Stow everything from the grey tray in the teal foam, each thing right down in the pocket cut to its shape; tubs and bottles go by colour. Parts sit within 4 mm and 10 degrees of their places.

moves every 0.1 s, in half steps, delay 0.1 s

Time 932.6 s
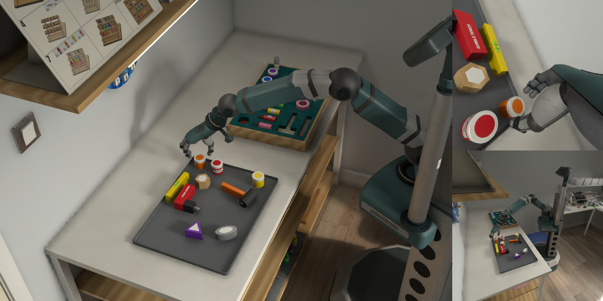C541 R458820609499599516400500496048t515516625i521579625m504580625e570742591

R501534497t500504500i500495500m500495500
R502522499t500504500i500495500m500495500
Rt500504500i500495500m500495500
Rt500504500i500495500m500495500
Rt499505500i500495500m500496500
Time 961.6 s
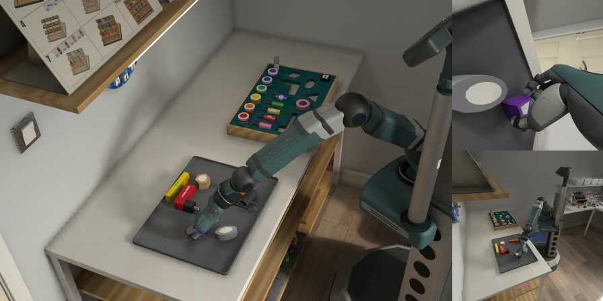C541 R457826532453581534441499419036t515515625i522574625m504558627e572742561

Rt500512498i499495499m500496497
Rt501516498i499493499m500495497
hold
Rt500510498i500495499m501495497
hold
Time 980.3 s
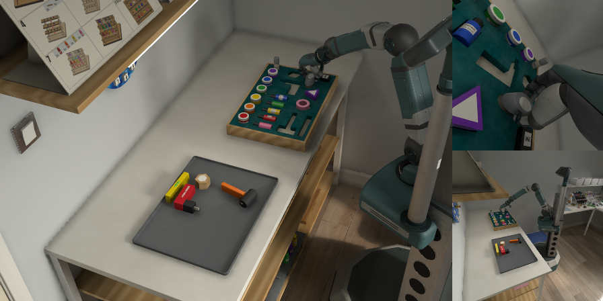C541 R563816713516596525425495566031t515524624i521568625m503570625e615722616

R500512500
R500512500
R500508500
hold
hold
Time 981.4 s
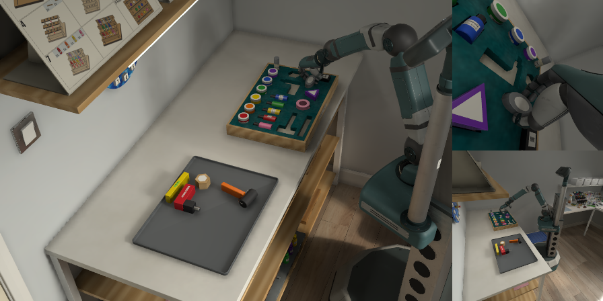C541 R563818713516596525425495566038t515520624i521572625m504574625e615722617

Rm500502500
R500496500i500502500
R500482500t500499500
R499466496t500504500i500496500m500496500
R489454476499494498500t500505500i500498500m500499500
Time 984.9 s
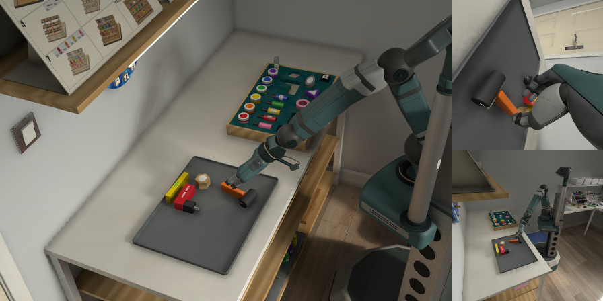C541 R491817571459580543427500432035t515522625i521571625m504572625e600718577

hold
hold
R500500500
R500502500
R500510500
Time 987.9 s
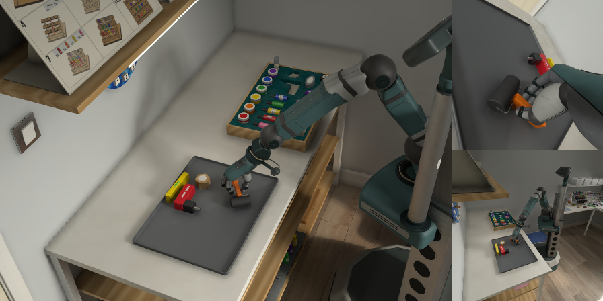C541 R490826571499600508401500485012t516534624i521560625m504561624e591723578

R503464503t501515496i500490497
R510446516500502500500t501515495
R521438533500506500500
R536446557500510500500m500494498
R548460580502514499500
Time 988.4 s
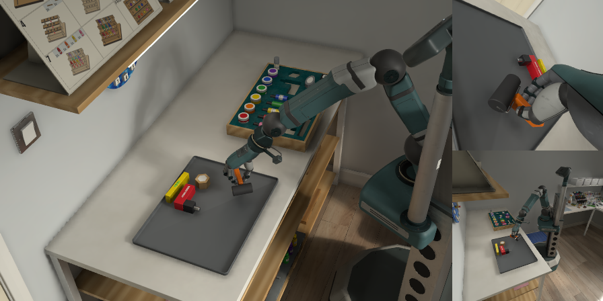C541 R494814577499600509401500489011t516535624i521560625m505561625e600718580

R556472595502518499500
R557482598502518499500
R557486598502520499500
R559488602502520499500
R559488602502522499500
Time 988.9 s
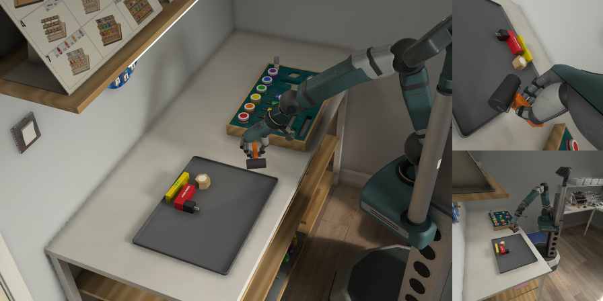C541 R507809599500600510400500504011t516535624i521560625m504561625e611715583

R559488602502522499500
R559488604502522499500
R561488603504524499500
R561488603502524499500
R561490603502524499500
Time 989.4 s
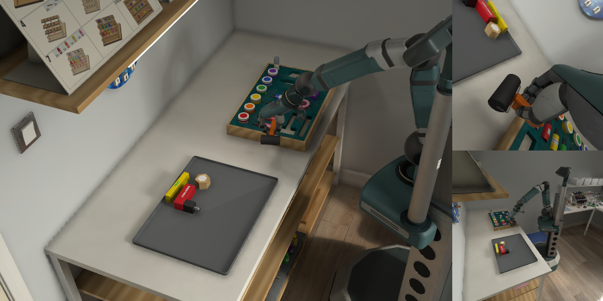C541 R523806626503599511403500526011t516535624i521560625m504561625e622712585

R559492604504524499500
R558496600503524497500
R550512586501520497500
R540528568502516499500
R525538544502510499500
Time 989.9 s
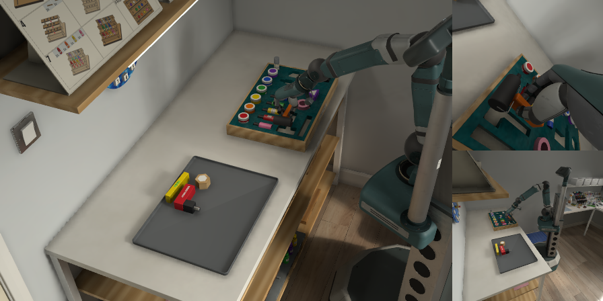C541 R536808647506599512410500543011t516535624i521560625m504561625e624712588

R512538521
R505524507
hold
hold
hold
R500500500503500501500
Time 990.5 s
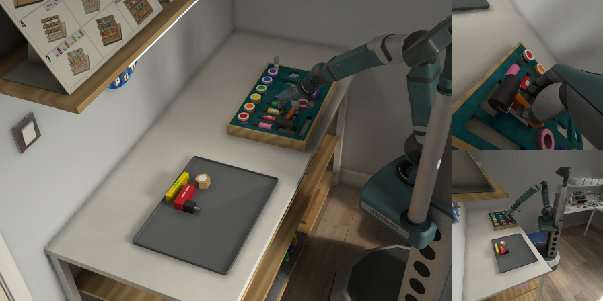C541 R538813650506599512411500545011t516535624i521560625m504561625e621713590

R503504501506498506500
R504508501512496509500
R504510499
R502510499503498503500
R500510500
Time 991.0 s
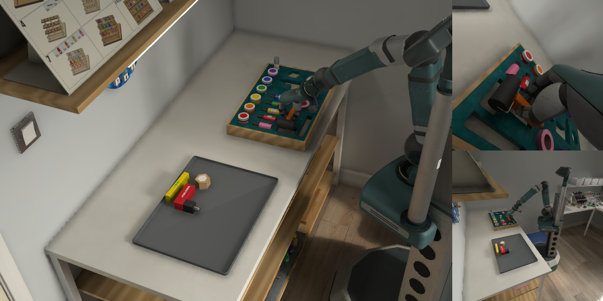C541 R538814650502598517410494543011t516535624i521560625m504561625e622713589

R500512500
R500510500
R500510500
R500510500
R500510500t500511497i500493498m500495498
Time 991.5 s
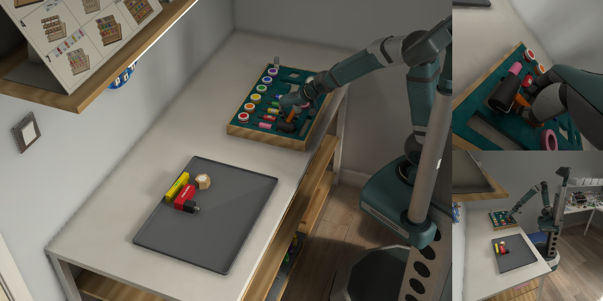C541 R538817650502598518410494543011t516535624i521560625m504561625e621713590

Rt500504499i500497499m500498499
R500498500t500499500i500501500m500501500
Rt500497500i500503500m500503500
Rt500496500i500505500m500505500
Rt500493500i500506500m500506500
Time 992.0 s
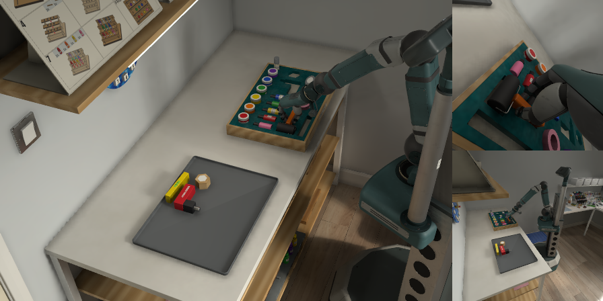C541 R538818650501598518410494543016t515532624i521562625m504563625e620713591

Rt500495500m500504500
hold
R500498500
R500484500
R499470496
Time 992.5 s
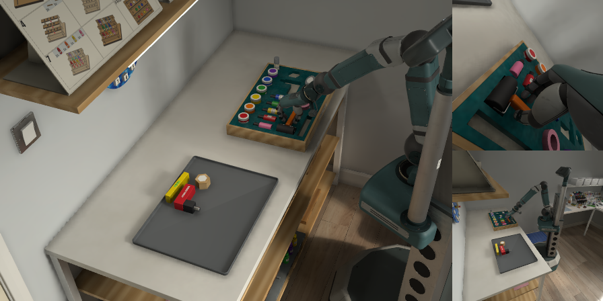C541 R538818650502598518410494543026t515526624i521568625m504568625e621713590

R486456486498498501500
R470454475494498502500t500493500i500506500m500506500
R446462458491496505500t500483500i500516500m500516500
R428478443489494506500
R418492432488494507500t500490500
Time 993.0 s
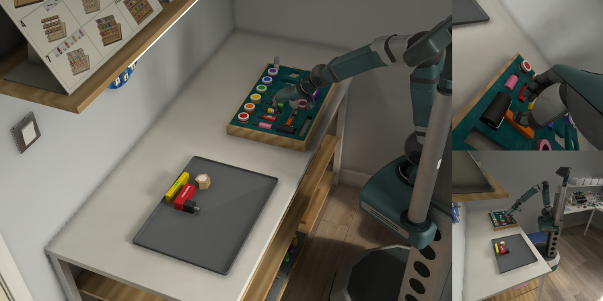C541 R532808645499599515409493541039t515520624i521574625m504575626e623712587

R415498431488496507500
R417502430486496507500
R415502429487496505500
R414502427487496505500
R414502427485498505500
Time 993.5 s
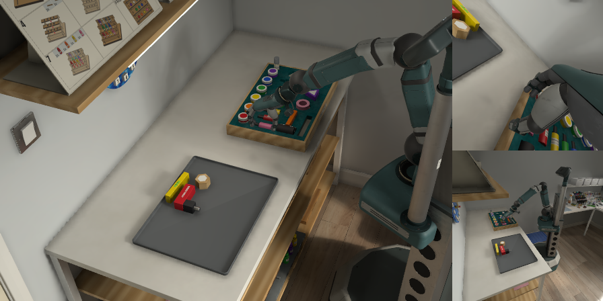C541 R509807627494600502408494538059t515510624i521584625m504584625e610715589

R416502428485500505500
R417502430487500505500
R416502428487500505500
R416502428486500503500
R417502430486502503500
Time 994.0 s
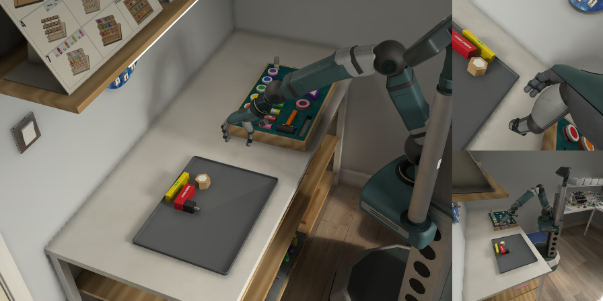C541 R487808609491599490408496538059t515510624i521584625m504584625e596721588

R415502431486502503500
R418506432486502503500
R423514434486504503500
R435528445488504502500
R453542458492502503500
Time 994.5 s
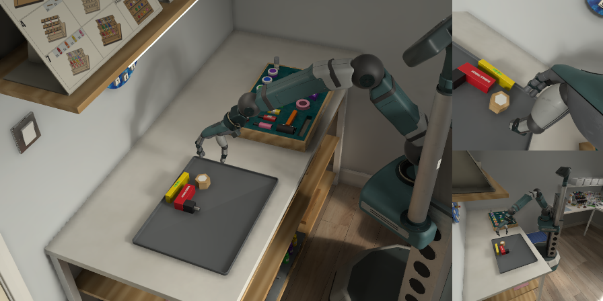C541 R466810591489597478409499541059t515510624i521584625m504584625e580731585

R472544476
R490536491498500501500
R499520498498502501500
hold
hold
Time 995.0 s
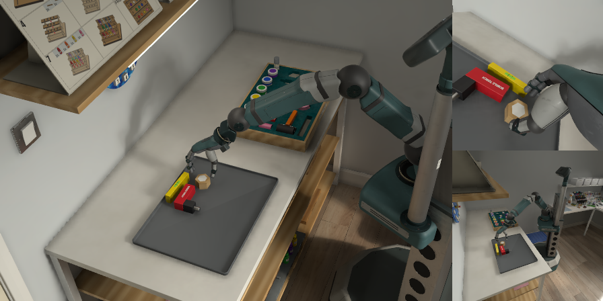C541 R461819587489596475409500542059t515510624i521584625m504584625e576735585

R501498502
hold
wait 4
R500514500
R499528498t500506500i500495500m500495500
R499536498
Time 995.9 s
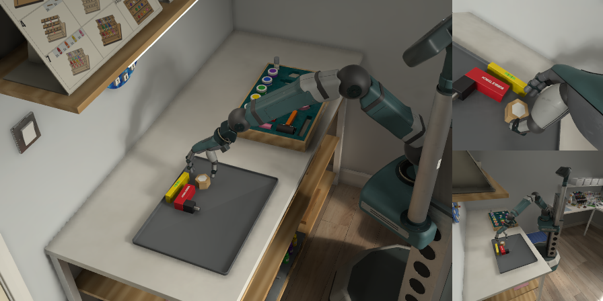C541 R461820587489596475409500542059t515510624i521584625m504584625e575736585

R500534500t500506500i500495500m500495500
R500522500t500501500i500499500m500499500
Rt500504500i500497500m500498500
R503500497504494499500t500502500m500497500
R507498495509488497500t500503500m500498500
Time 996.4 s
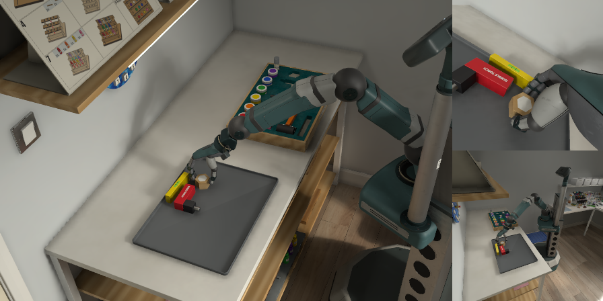C541 R461826587489596475409500541046t515517624i521578625m504578626e573737585

R510498492519476493500t500499500i499500500
R512498491527464492500t500504500i500497500m500499500
R512498491533454492500t499500500i500499500
R509500490536450493500
R507500491533452497500t500499500
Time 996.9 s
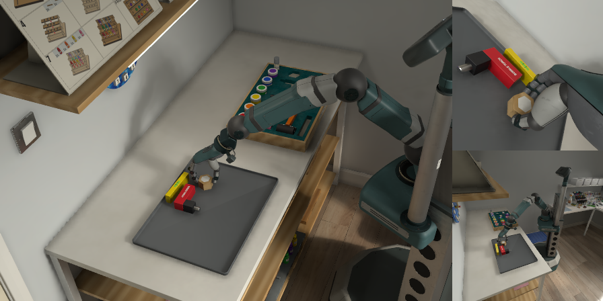C541 R464826586499600495401499513042t515518624i521576625m504576625e574737583

R504500494530458500500
R503500497522468503500
R501500497515478501500t500505500i500495500m500495500
hold
R499500498t500501500i500501500m500495500
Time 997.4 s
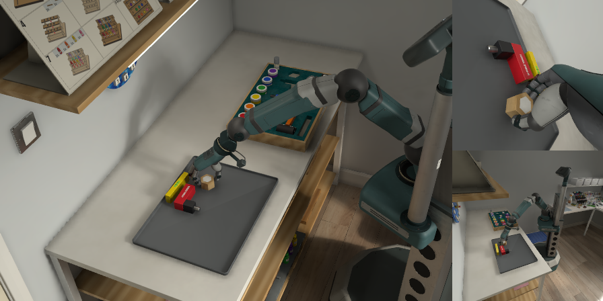C541 R465826585497599516401500483040t515519625i521574625m504574626e574737582

R499500498500500500500t500504499i500499499m500500499
Rt501509498i500496499m500499499
Rt501513498i500493499m500498499
Rt501511498m500496499
hold
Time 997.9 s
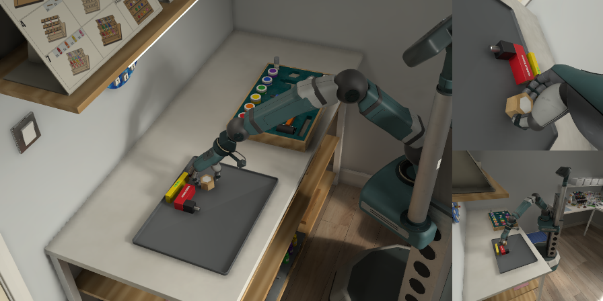C541 R464826585497599516401500483039t515520624i521574625m504574625e574737582

hold
R503482501
R503464503
R511442517500504500500
R522434537500508500500
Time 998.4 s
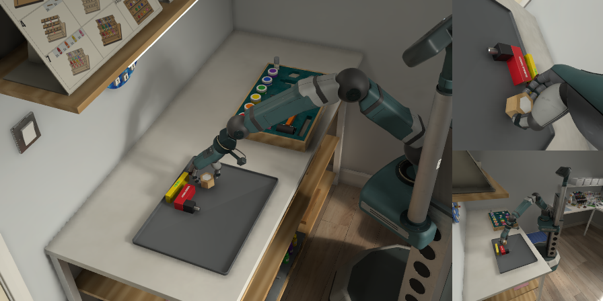C541 R465821585497599516401500483039t515520624i521574625m504574625e576734582

R538440565500512500500
R550456586500516500500
R555472599500518500500
R559482602500520500500
R561490603500522500500
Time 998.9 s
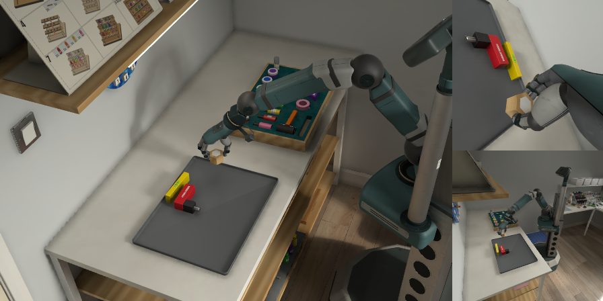C541 R476809604499599516400499496039t515520624i521574625m504574625e588725588

R559494604500522500500
R559494604500522500500
R560492606499522498500
R560492606499522498500
R560494606500522500500
